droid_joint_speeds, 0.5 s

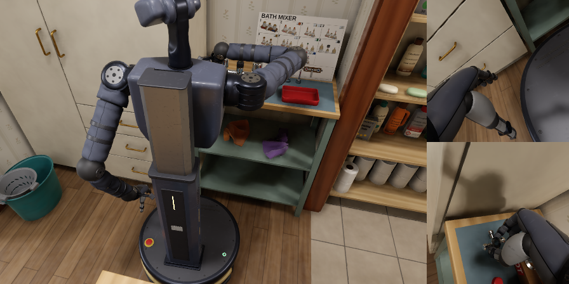R joints 89 33 -94 115 59 -59 50, 487 -7 900, 0 0 -100, 76 65 0, 9, tips 15 29 124, 15 61 125, 7 45 62, -10 42 56, -22 42 51. L joints -46 13 -13 74 51 15 -36, 68 242 408, 0 0 -100, -100 0 0, 96, tips 15 12 123, 21 -106 124, 4 -106 125, -13 -107 122, -28 -104 102. Torso joints 627. Base. Camera -770 -228 1673, 72 10 -68, 16 -99 1

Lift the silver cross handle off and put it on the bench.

[-0.09, -0.01, -0.03, -0.02, -0.11, 0.04, 0.02, 1.00, 0.000, 0.000, 0.000, 0.000, 0.000, 0.000, 0.000, 0.000, 0.000, 0.000, 0.000, 0.000, 0.000, 0.000, 0.000, 0.00, 0.00, 0.00, 0.00, 0.00, 0.00, 0.00, 0.00, 0.000, 0.000, 0.000, 0.000, 0.000, 0.000, 0.000, 0.000, 0.000, 0.000, 0.000, 0.000, 0.000, 0.000, 0.000, 0.000, 0.000, 0.000, 0.000]
